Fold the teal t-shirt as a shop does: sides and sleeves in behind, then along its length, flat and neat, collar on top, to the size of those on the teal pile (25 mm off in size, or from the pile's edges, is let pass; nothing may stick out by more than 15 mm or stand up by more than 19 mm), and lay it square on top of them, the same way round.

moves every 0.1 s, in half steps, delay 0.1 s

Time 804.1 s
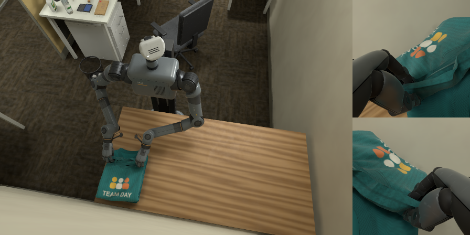C566 R384870333503593462492463408003t517538623i524556625m506558626r487550621e358818457 L434870324485592465523538590004t517467624i524446625m506446625r487451621e532828392

R502508518 L505504517
R502510518 L503504516
R503508516 L501504515
R501508515 L502504513
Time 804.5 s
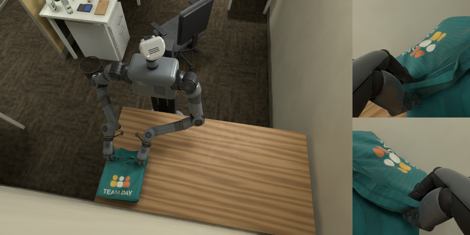C566 R384871336503592462492462408003t517538623i524556625m506559626r487550622e359818460 L435870328485592465523538590004t517467624i524446625m506446625r487451621e533829394

R500510513 L501504509
R501508509 L501504504
L501502503
hold
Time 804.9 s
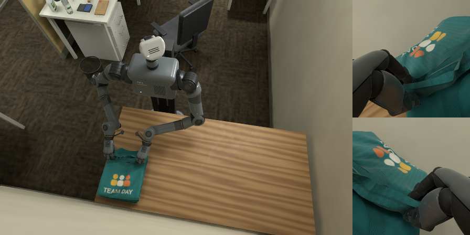C566 R385871338503592462492462408003t517538623i524556625m506559626r487550622e360818462 L435871329485592465523538590004t517467624i524446625m506446625r487451621e533829395

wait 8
R499508504500500500500 L499502502498500499500
R500506506497502501500 L501502504
R500506511496502501500e516510516 L502500507494500500500
R500504513493502502500e524512523 L501498509491500501500
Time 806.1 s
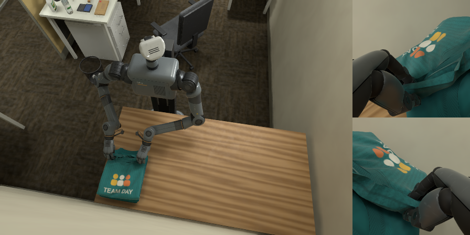C566 R385871338502592460492461408003t517538623i524556625m506559626r487550622e362819463 L435871330485592464523539589004t517467624i524446625m506446625r487451621e533830395

R500502513489500502500e541520529 L500500511489500502500
R502502513487500502500e556524535 L502500511487500502500
R502502513487502502500e568528535 L502500511485498501500
R502504513486502504500e578528532 L503500510484498503500
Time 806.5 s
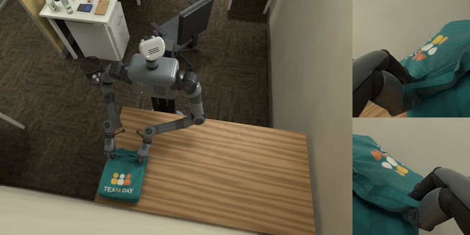C566 R385870340501588453492453412003t517539623i524556625m506558626r487550622e370823469 L435870332484588456523547585004t517467624i524446625m506446625r487451621e535830397

R502504511484500503500e590530528 L503502510484500503500
R502504511485500501500e603528521 L502502511486500504500
R502504511485500501500 L503502510486500504500t505464484
R502506511484502503500 L501504509486500504500
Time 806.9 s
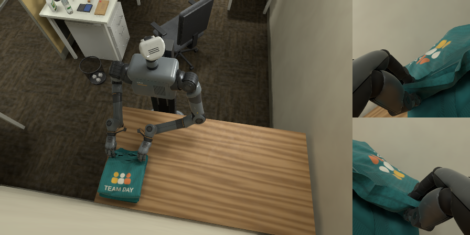C566 R385870342499582443493444418002t517539623i524557625m506558626r487550622e388829475 L435870333483582446521557580004t517466624i524446625m506446625r487451621e535831399

R501506509487502502500e606514493 L501504509487500502500m500512494
R502506507489500502500 L501502509489500502500
R500506506493500502500 L501502504491500501500i498523490m500513494
R501502504496500501500 L499502502496500501500
